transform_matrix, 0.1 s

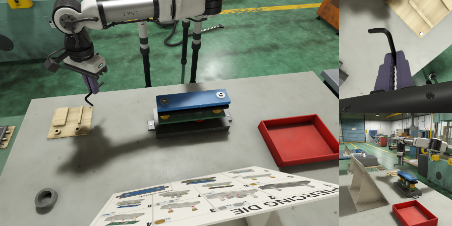R 687 -336 132, 5 -6 -100, -55 -83 2, 5. Base. Camera 1161 -161 568, -61 9 -78, 15 99 -1
matrix: 0.831 -0.554 0.047 0.687 -0.552 -0.832 -0.057 -0.336 0.071 0.021 -0.997 0.132; gripper: 0.005
base: 0.000 0.000 0.000

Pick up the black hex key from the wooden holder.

matrix: 0.953 -0.303 0.026 0.695 -0.293 -0.937 -0.193 -0.306 0.083 0.176 -0.981 0.146; gripper: 0.000
